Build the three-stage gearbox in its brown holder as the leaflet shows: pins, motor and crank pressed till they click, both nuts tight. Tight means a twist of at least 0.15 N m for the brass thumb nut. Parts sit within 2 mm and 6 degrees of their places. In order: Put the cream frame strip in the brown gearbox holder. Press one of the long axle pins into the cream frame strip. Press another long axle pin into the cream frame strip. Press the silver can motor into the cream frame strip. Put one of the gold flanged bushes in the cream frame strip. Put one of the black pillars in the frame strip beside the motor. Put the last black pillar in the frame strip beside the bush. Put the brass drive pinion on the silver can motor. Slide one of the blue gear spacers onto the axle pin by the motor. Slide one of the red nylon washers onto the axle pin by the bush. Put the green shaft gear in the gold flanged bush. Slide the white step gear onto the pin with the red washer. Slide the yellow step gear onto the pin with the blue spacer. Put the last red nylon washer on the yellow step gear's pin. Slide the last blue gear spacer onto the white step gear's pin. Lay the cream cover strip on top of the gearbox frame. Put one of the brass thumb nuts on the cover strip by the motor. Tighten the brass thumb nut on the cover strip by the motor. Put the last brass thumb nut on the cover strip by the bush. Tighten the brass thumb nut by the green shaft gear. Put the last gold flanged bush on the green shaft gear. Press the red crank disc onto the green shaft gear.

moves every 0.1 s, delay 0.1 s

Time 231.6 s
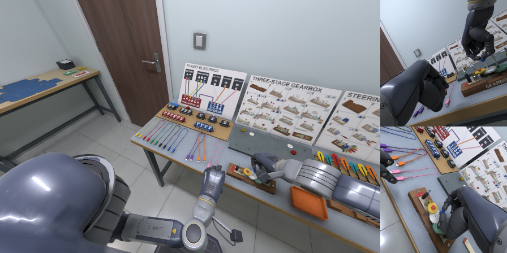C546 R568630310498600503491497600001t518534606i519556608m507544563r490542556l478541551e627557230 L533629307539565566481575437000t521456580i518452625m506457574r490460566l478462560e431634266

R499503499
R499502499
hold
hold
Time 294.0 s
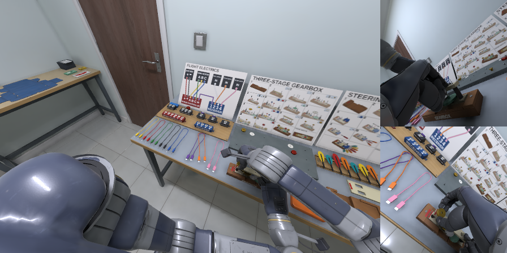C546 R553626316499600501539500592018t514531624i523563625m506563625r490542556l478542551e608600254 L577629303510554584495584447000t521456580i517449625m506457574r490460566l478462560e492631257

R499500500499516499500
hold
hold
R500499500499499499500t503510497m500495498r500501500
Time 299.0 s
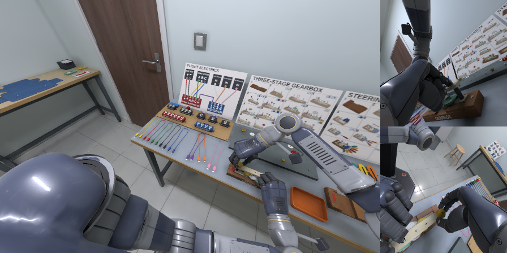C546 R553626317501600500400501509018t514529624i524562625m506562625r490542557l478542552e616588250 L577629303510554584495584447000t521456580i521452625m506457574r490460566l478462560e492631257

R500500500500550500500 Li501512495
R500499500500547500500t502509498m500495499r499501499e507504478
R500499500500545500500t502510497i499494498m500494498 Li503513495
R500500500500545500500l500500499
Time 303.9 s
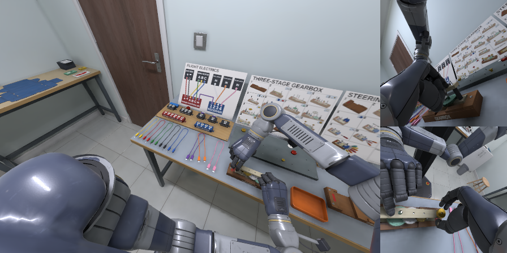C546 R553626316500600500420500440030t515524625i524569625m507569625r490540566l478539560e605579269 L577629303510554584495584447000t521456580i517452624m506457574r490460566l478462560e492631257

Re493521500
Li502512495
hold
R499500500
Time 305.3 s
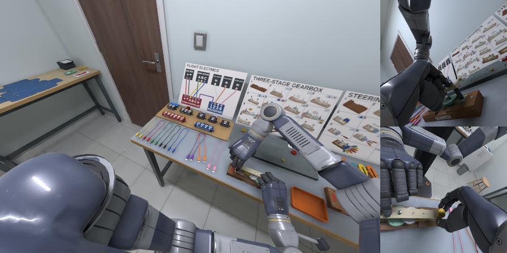C546 R553626316500600500420500440020t515527624i524562626m507562626r490540566l478539560e604584268 L577629303510554584495584447000t521456580i523453625m506457574r490460566l478462560e492631257

Rt501512498i499499499m499498499r500500498l501501498
Rt501514497i499498498m499496498r500500497 Li502514493
Ri499495499l501500497 Li503513494
Rt501510498m500495498r500500497l501500497
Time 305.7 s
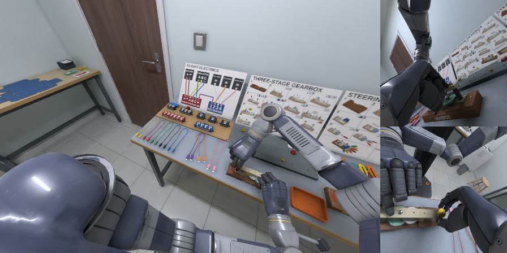C546 R553626316500600500420500440018t515530624i524563625m506563625r490540564l479540558e604584268 L577629303510554584495584447000t521456580i517453624m506457574r490460566l478462560e492631256

Rr500500497
Rt501508498l500500498 Li503512494
Ri499496499m500496499r500500497l500500498
Rl500500498 Li502512495
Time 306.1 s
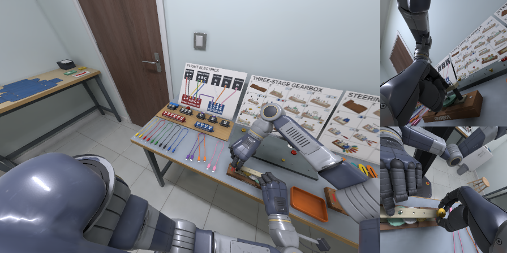C546 R553626316500600500420500440018t515530625i524563625m506562625r490540561l479539555e604584268 L577629303510554584495584447000t521456580i517452624m506457574r490460566l478462560e492631256

R499499500500504500500r500501497l500501498 Li501510496
R499499500500512500500
R499499500500522500500 Li503513494
R499499500500530500500t501508498m500496498r500501499l500501498
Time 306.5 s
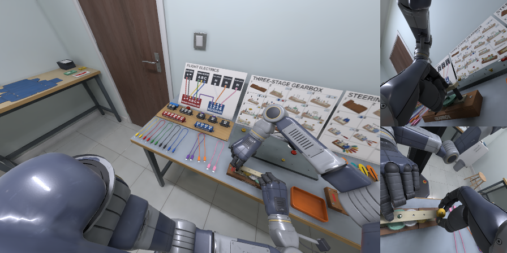C546 R553626317500600500411500455018t515530624i523563626m506562626r490541558l479540553e606587265 L577629303510554584495584447000t521456580i517452625m506457574r490460566l478462560e492631256

R499500500500539500500 Li502513494
R499500500500546500500e519515463 Li502512495
R499499500500550500500r499501499
R499500500500551500500
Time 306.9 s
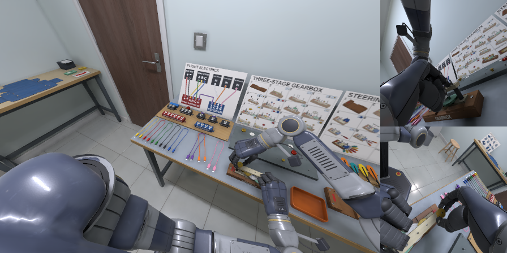C546 R553626317501600500402501519018t515529624i523563626m506562625r490542557l478541551e614593250 L577629303510554584495584447000t521456580i519452625m506457574r490460566l478462560e492631257

R499500500500551500500e511507469 Li502514494
R499499500500550500500t501510497r500501499
R499500500500549500500t501512497i499495498m500495498e497517486
R499500500500549500500 Li503513494
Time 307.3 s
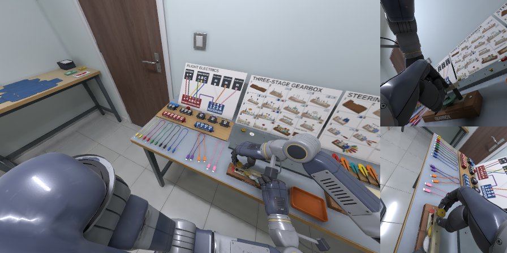C546 R553626317500600499441501581018t514530624i523563625m506562625r490543556l478541551e616598240 L577629303510554584495584447000t521456580i517452625m506457574r490460566l478462560e492631257

R499499500500550500500t502512497
R499499500500551499500
R500499500500549499500e483503531 Li504515494
R500499500500544499500e482499534
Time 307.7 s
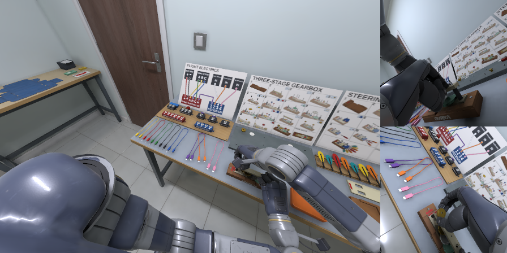C546 R553626316499600500511500599018t514530624i523563625m506562625r490543556l478541551e610602247 L577629303510554584495584447000t521456580i517452624m506457574r490460566l478462560e492631257

R500499500500536499500
R499499500500527499500 Li503512494
R499499500499517499500
R500499500499508499500
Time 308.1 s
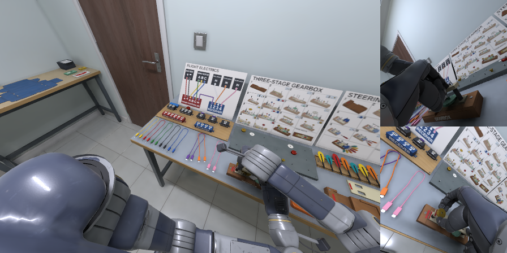C546 R553626316499600500550500587018t514530624i523563625m507562625r490543556l478541551e604603257 L577629303510554584495584447000t521456580i517453624m506457574r490460566l478462560e492631257

Li502512495
Li502510495
Li502511495
R499499500500497500500t502507498i500496499m500496498 Li501514494
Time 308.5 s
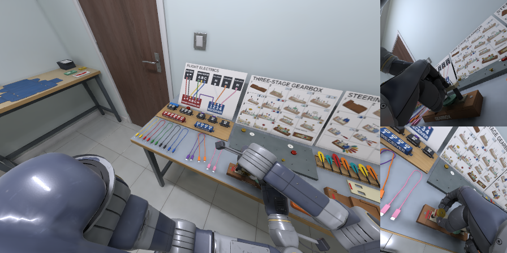C546 R553626316500600500551500586018t514530624i523563625m507562625r490543556l478541551e603603258 L577629303510554584495584447000t521456580i517451624m506457574r490460566l478462560e492631257

R500499500500491500500t500502500i500499500m500499500e509496493 Li501511495
R500499500500483500500t500499500i500501500m500501500 Li502512495
R499499500500473500500t499498500i500503500m500503500 Li503513494
R499500500500464500500t499498500i500504500m500504500e521495470 Li502512495
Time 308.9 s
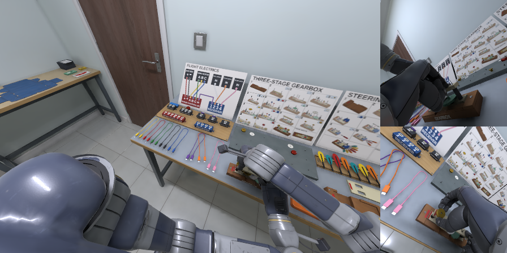C546 R553626317500600500529500596022t515527625i524564625m507563625r490543556l478541551e608601252 L577629303510554584495584447000t521456580i517452625m506457574r490460566l478462560e492631257

R499500500499456500500t499497500i500505500m500506500r500500501l500500501
R498500499499451500500t500497500r500498503l500500503
R498500500500449501500t501498500r500498506l500499503
R499500500501450501500r500499504l501498506
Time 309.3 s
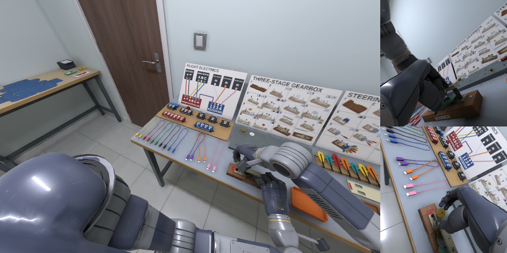C546 R553626317501600499460502592030t514524625i524569625m507569625r490541559l478541553e616598241 L577629303510554584495584447000t521456580i517451625m506457574r490460566l478462560e492631257

R499499500501451501500l501499503
R498499500500451501500r500500502l500500503
R498499500499450501500r500500502l500500502
R498500500500448501500
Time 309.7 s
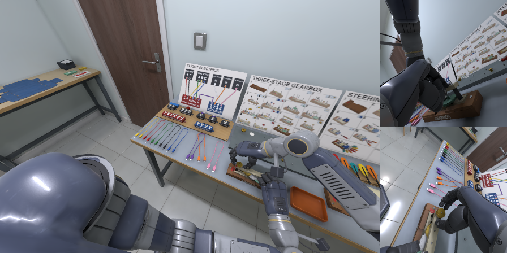C546 R553626317501600499409501541030t515524625i524569625m507569625r490541563l478540557e615594246 L577629303510554584495584447000t521456580i517451625m506457574r490460566l478462560e492631257

R499500500500448501500r500500502e486486537
R499500500500450500500r500500502l501500501
R498499500500455500500 Li502513494
R498499500500461500500r500499501e482485531
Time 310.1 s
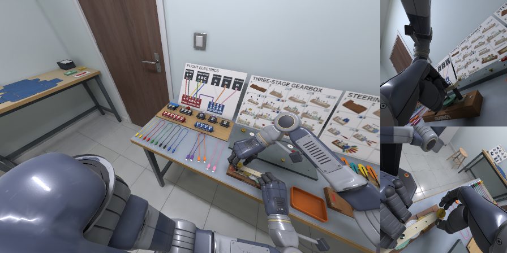C546 R553626317500600500405500469030t515524625i524569625m507569625r490541565l479540559e608589261 L577629303510554584495584447000t521456580i518451625m506457574r490460566l478462560e492631257

R499500500500470500500r500499501
R500500500500479500500
R501500499500489500500
Rl500499501 Li494512494
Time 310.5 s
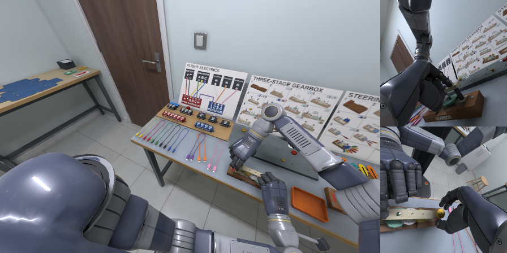C546 R553626316499600500420499439030t515524625i524569625m507569625r490540566l479540559e604585268 L577629303510554584495584447000t521456580i526454624m506457574r490460566l478462560e492631256

Li494510495
hold
R499500500 Li499512494
Li497513494
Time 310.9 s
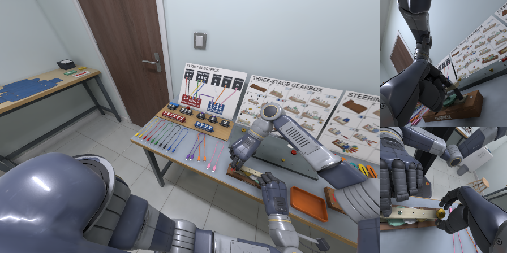C546 R553626317500600500420500439030t515524625i524569625m507569625r490540566l479539560e604585269 L576629303510554584495584447000t521456580i525453624m506457574r490460566l478462560e492631257

Rt500506500i500496500m500495500 Li495511495
hold
Rt500506500i500496500m500495500 Li503514494
Rt500501500i500495500m500495500
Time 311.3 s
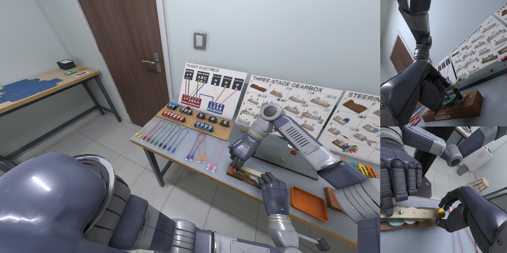C546 R553626317500600500420500440022t515528625i524565625m507565625r490540566l479539560e603585269 L577629303510554584495584447000t521456580i519452625m506457574r490460566l478462560e492631257

Rm500495500
Ri500495500m500499500
Rt500506499i500499500m500499499
Rt501511497i499498499m500497498r500500498l500501498 Li503513494
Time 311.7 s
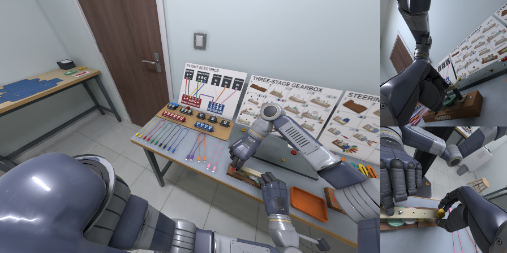C546 R553626316500600500420500440020t515528625i524562626m507563626r490540566l479539560e603585269 L577629303510554584495584447000t521456580i517452624m506457574r490460566l478462560e492631257

Rt501514496i499497498m499495498r500500497l501500497
Rt501510497m499496498
Rr500500497l501501497
Rt500508498r500500497l501500497
hold
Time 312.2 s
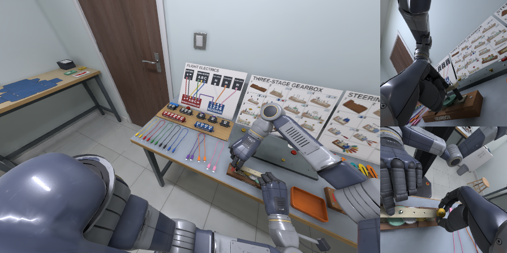C546 R553626316500600500420500440018t515530624i524563625m506563625r490540562l479539556e603585268 L577629303510554584495584447000t521456580i517452624m506457574r490460566l478462560e492631256

Rr500500497l500500498
hold
R499499500500503499500
R499499500500510499500t500509498r500501498l500501498
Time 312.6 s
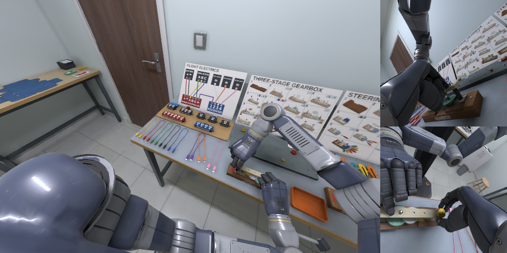C546 R553626316500600500420500440018t515530624i524563625m506562625r490540559l479540554e604585268 L577629303510554584495584447000t521456580i517452624m506457574r490460566l478462560e492631256

R499499500501518500500
R499499500501528500500e515508479 Li503512494
R499499500500537500500
R499500500500544500500m501497499r499501499l500501499e519513466 Li502512495
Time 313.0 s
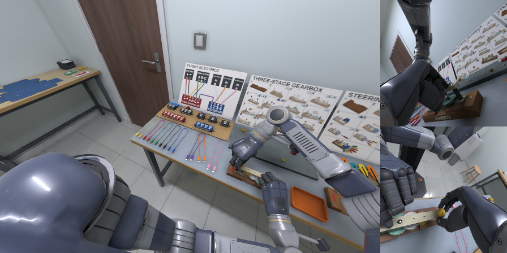C546 R553626317501600500405501470018t514530624i524563625m506562625r490541557l479540552e609589259 L577629303510554584495584447000t521456580i517452624m506457574r490460566l478462560e492631256

R499500500500549500500 Li501510496
R499499500500551500500e516511462
R499499500500551500500t502510498i499496499m500496499r500502499 Li502513494
R499500500500550500500t502511497i499495499
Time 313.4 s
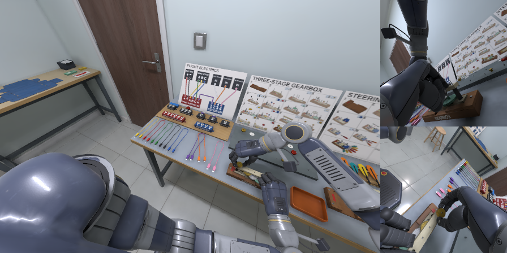C546 R553626317501600500409501541018t514530624i524563625m507563625r490541557l478541551e616594244 L577629303510554584495584447000t521456580i517451625m506457574r490460566l478462560e492631257

R499500500501549500500t502512497m499495499e499517483
R499499500501549500500 Li499514494
R499499501500550501500m500495498 Li496512494
R499500501500551500500t503512497m500495498 Li499514493
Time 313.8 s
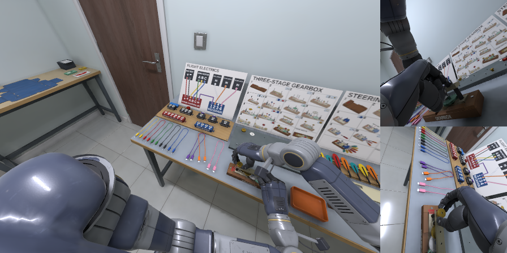C546 R553626317500600500460500592017t514530624i524563625m506563625r490543556l478541551e615599241 L577629303510554584495584447000t521456580i519452625m506457574r490460566l478462560e492631257

R499500500500550499500 Li502513494
R500499501500545499500e482499534 Li499513494
R500499501500538500500
R500499500500530499500
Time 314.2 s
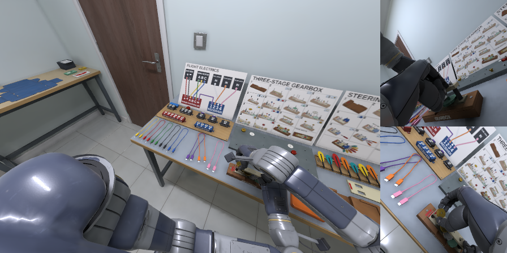C546 R553626317499600500528500596018t514530625i524562625m506562625r490543556l478541551e608601253 L577629303510554584495584447000t521456580i517452624m506457574r490460566l478462560e492631257

R500499500499521499500e486499521
R500499501499511499500
hold
hold
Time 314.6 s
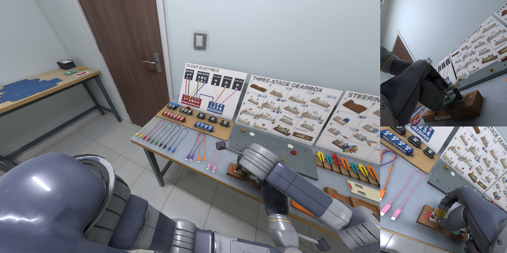C546 R553626317499600501551500586018t514530625i524562625m506562625r490543556l478541551e604601258 L577629303510554584495584447000t521456580i517452624m506457574r490460566l478462560e492631257

R500500500499492499500t502509498i499497499m500497499
R500500501499483499500t501503500i500499500m500499500
R500500501499474500500t500499500i500501500m500501500
R499500500499466500500t499498500i500502500m500503500e520494473
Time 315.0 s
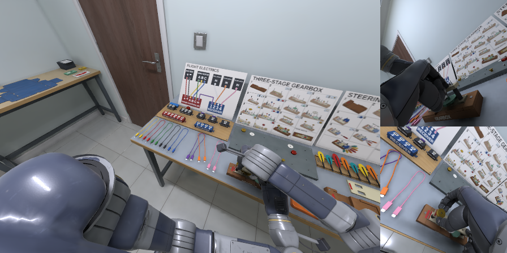C546 R553626317500600500536500593019t515528625i524563625m506562625r490543556l478541551e608601253 L577629303510554584495584447000t521456580i517452624m506457574r490460566l478462560e492631257

R499500500499458500500t499497499i500504500m500504500
R499501500500452500500t499496499i500505500m500505500
R500501500500450500500t500497499m500505500r500500503l500499504
R500500500500450500500i500503500r500499504l500499503
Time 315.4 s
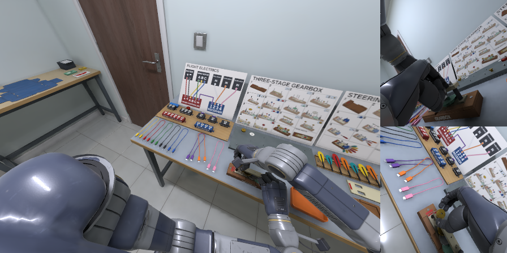C546 R553626317500600499473501596027t514525624i524567625m506567625r490543556l478541551e616598241 L577629303510554584495584447000t521456580i517452624m506457574r490460566l478462560e492631257

R499499500500450500500t501500500r500498507l501498506
R499499500500450501500r500499504
R499500500500449501500r500500503l500500503
R498500500500449501500r500500502l500500502
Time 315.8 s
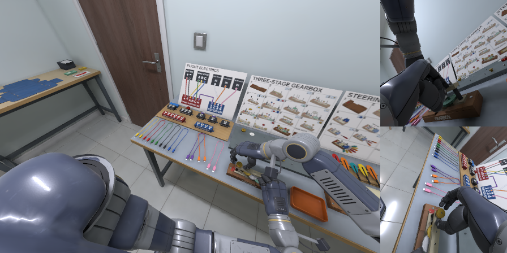C546 R553626317501600500415501553030t515524624i524569625m506569625r490541563l479539557e616594245 L577629303510554584495584447000t521456580i517452624m506457574r490460566l478462560e492631257

R498499500500449500500r500500502l500500502e487486537
R499499500500449500500
R499499500500453500500r500499501
R498500500500460500500r500499501e481485533
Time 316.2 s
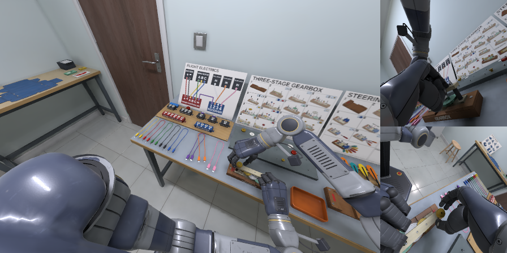C546 R553626317500600501402500480030t515524624i524569625m506569625r490542565l478539559e609589261 L577629303510554584495584447000t521456580i517452624m506457574r490460566l478462560e492631257

R499500500500469500500
R500500499500477499500r500499501
R499500499500487499500
R499500500
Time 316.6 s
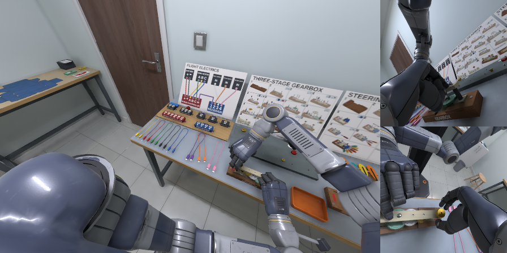C546 R553626317500600501420500441030t515524624i524569625m506569625r490540566l478539559e604585268 L577629303510554584495584447000t521456580i517452624m506457574r490460566l478462560e492631256

hold
hold
Rt500502500i500498500m500498500
Rt500505500i500495500m500495500
hold
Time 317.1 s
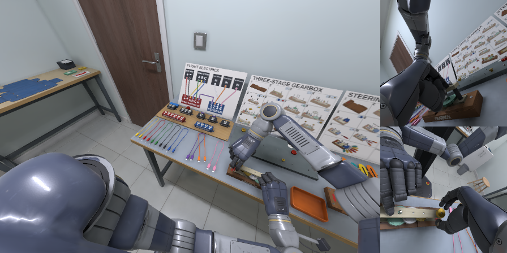C546 R553626317500600501420501440029t515525624i524568625m506568625r490540566l478539559e604584269 L577629303510554584495584447000t521456580i517452624m506457574r490460566l478462560e492631257

Rt500504500i500495500m500495500
Rt500504500i500495500m500495500
Rt500499500i500495500m500495500
Rt500499500i500500499m500498500
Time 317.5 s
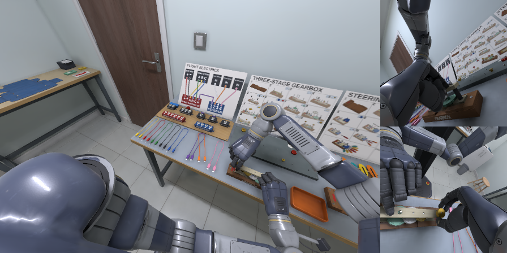C546 R553626317500600501420500440019t515528625i524563626m506562626r490540566l478539559e604584269 L577629303510554584495584447000t521456580i517452624m506457574r490460566l478462560e492631257

Rt500505499i499498499m500499499
Rt501511497i499497498m500498498r500500498l501500498
Ri499495499m500496498r500500497
Ri499494499m500495498l501500497
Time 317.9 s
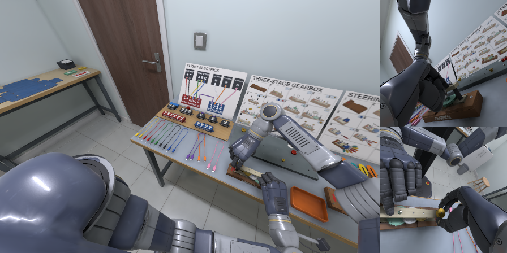C546 R553626317500600501420501440018t515530624i524563625m506562625r490540564l479539558e604585269 L577629303510554584495584447000t521456580i517452624m506457574r490460566l478462560e492631257

Rr500500497
Rr500500497l501500498
Rt501509498l500500498
Rr500500497l500500498
Rt501510498i499494498l500500498
R499500500500506500500r500501497l500501498
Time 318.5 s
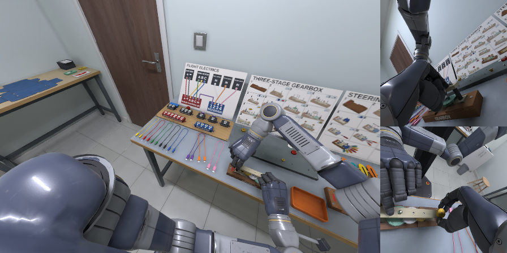C546 R553626317500600501420500440018t515529624i524562626m506562625r490540560l479539554e604585269 L577629303510554584495584447000t521456580i517452624m506457574r490460566l478462560e492631257

R499500500500514500500l500501498
R499500500500524500500e513506483
R499500500500532500500t501511497r500501498l500501498
R499500500500540500500
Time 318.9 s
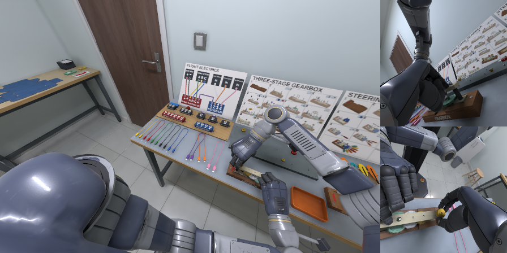C546 R553626317501600500407501463018t515529624i524562625m506562625r490540558l479540552e609588261 L577629303510554584495584447000t521456580i517452624m506457574r490460566l478462560e492631257

R500500501500547500500e520514462
R500500500500551500500r499502499
R499500500500551500500
R499500500500551500500e511505470
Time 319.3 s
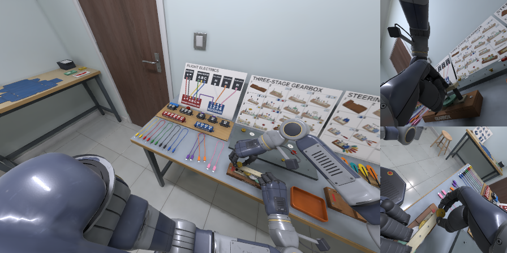C546 R553626317501600500403501523017t514530624i524562625m506562625r490541556l478541551e615592250 L577629303510554584495584447000t521456580i517452624m506457574r490460566l478462560e492631257

R499500500500550500500e504511478
R499500500500549500500e496518488
R499500501500549500500
R500500500500550500500
